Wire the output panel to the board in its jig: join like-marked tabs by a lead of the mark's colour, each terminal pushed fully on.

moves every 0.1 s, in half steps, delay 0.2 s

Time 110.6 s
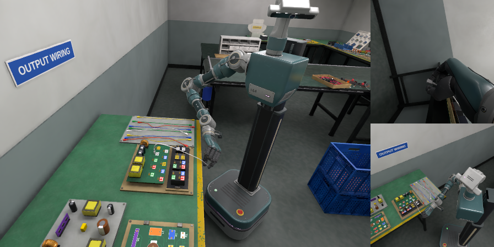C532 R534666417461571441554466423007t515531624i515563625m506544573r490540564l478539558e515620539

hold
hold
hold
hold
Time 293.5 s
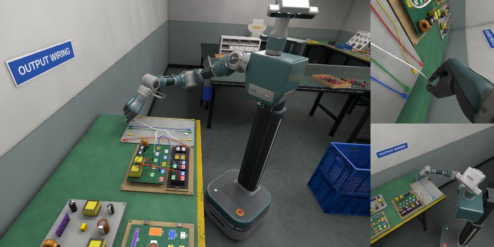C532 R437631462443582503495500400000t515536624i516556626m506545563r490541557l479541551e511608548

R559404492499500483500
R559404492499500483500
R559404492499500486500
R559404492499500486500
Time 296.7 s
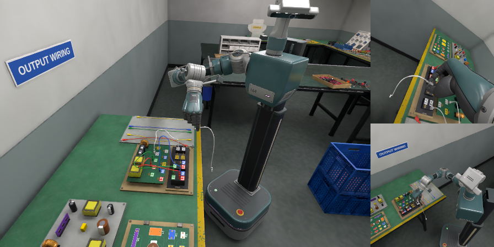C532 R513615415515599493485495401000t515536624i516556626m506545563r490542556l478542551e496599519

R425570515499500486500
R435574517499500488500
R445568517497500490500
R461554515499500493500
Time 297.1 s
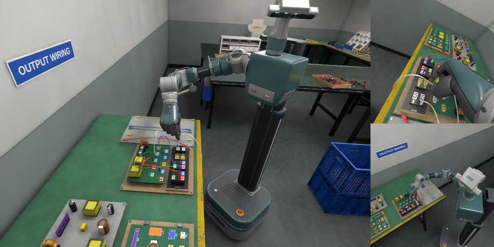C532 R495629417528596492484496401000t515536624i516556626m506545563r490542556l478542551e499603524

R476536511501502494500
R491516505
hold
hold
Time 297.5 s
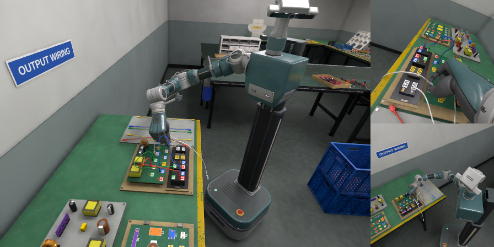C532 R487640420534594491483496401000t515536624i516556626m506545563r490542556l478542551e501606525

hold
hold
hold
hold
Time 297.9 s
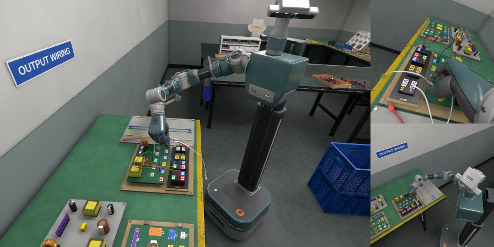C532 R487640420534594491483496401000t515536624i516556626m506545563r490542556l478542551e501606525

hold
hold
R493514498
R483526498
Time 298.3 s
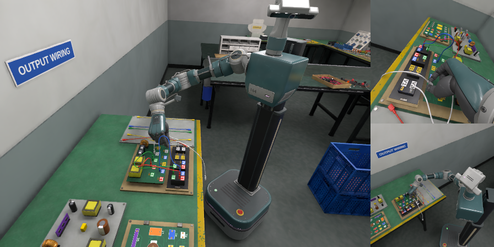C532 R487640420534594491483496401000t515536624i516556626m506545563r490542556l478542551e501606525

R486522498t501514495r500501500
R494510499
R500502500499498506500
R501498502501498512500
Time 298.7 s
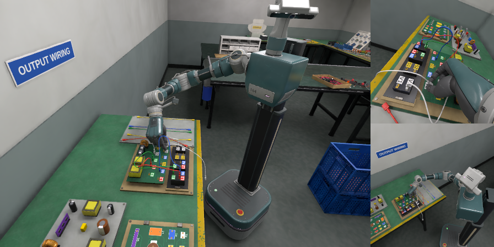C532 R484643420534594491483496402000t515536624i516556626m506545563r490543556l478542551e501607524

R500498500503500513500
R498498501501500512500
R498498501501500512500
R498498501501500512500
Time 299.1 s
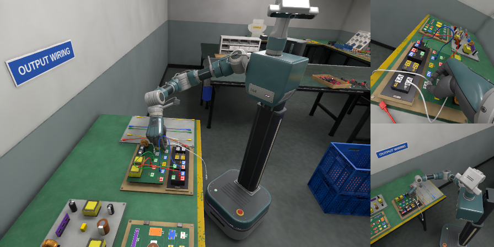C532 R484643420527596492484496401000t515536624i516556625m506545563r490543556l478542551e501607524

R498498501500500513500
R498500501500500513500
hold
R503502500
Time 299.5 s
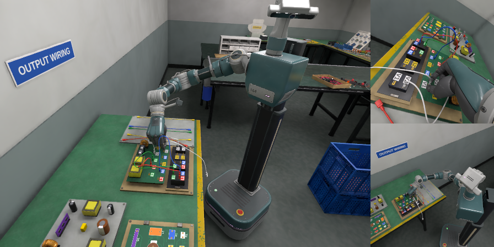C532 R483643420518598492485495401000t515536624i516556625m506545563r490543556l478542551e501606525

hold
hold
hold
hold
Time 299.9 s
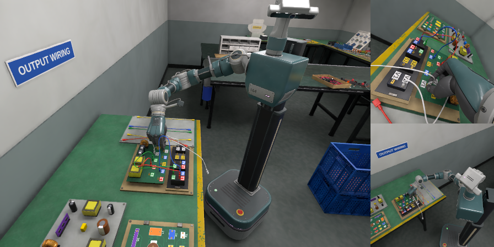C532 R482643420516598492485494401000t515536624i516556625m506545563r490543556l478542551e501606526

hold
hold
R503504498t502520493i503481492
R503506498t503524490i505477489
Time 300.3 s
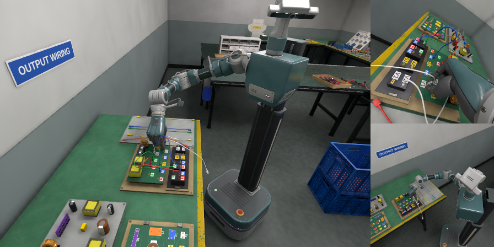C532 R482643420516598492485494401000t515536624i516556625m506545563r490543556l478542551e501606526

R504510499t503525490i505476489
R504512499
hold
hold
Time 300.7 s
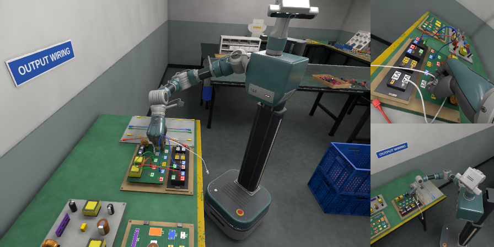C532 R482644420516598492485494401000t514536624i516555625m506545563r490543556l478542551e501606525

hold
R506510501t504527488i505474487
R506512501t504528488i506473487
R506516501
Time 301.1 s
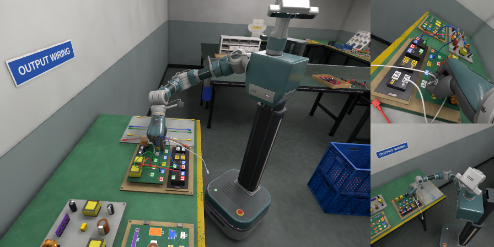C532 R482644420516598492485494401000t514536624i516555625m506545563r490543556l478542551e501606525

R504518502
hold
hold
hold
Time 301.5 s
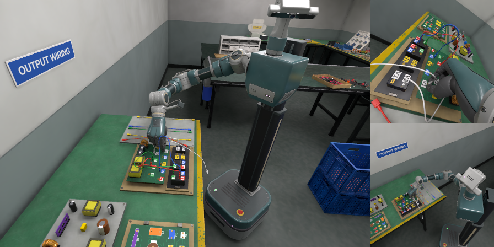C532 R482645420516598491485494401000t515537624i516555626m506545563r490543556l478542551e501607525

R504504502
R503498500t503523491i504478490m500499501r500499501l501499501
R503498500t502510497i502490496m500499505r500499502l501498503
Rt501499499i500502499m500499506r500497506l501497506
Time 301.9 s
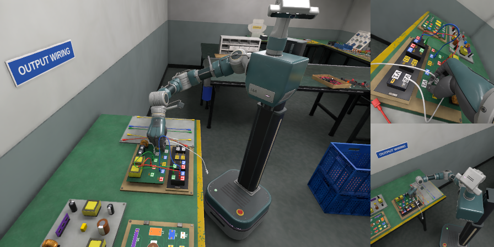C532 R482645420516598492485494401000t515537624i516556626m506545563r490543556l478542551e501607525

R504498499t500497500i499504500r500498508l500498507
Rt500497500i499504500m500498505r500499507
Rt500497501i499503500m500499504r500501505
Rt500499500i499501500m500499503r500500504
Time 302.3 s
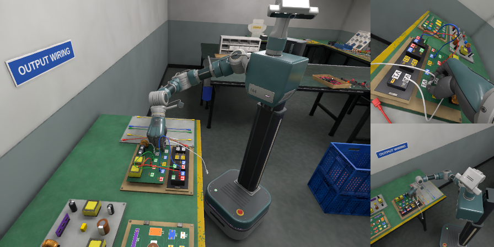C532 R482645420516598492485495401002t515534624i516559625m506544569r490540563l479539558e501606525

Rm500501502
Rr499500502
hold
R503498498
hold
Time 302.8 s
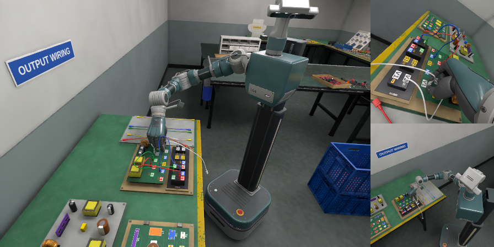C532 R483645420516598492485495401004t515533624i515561626m506543574r490540568l478539559e501606525

Rr500501500
R502500499
Rr500501499
R503494500502498503500
R502484503503498508500
R502482503502500509500
Rr500500499
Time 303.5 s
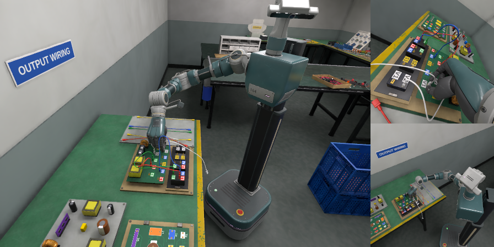C532 R483644420515599493485495401004t515533624i515561626m506544574r490541567l478539559e500606525

R503496500501500502500
hold
hold
R504502499i500498500
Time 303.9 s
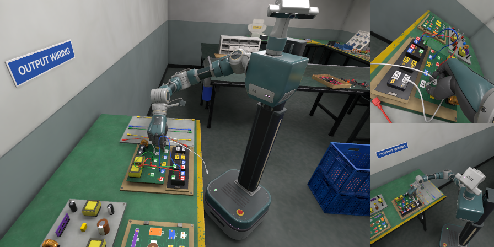C532 R482642420512599494485495401004t515533624i515561626m506544574r490541566l478539559e500605525

R506504498498500501500t500504500i501494500
hold
Rt500504500i501494500
Rt500504500i500499499
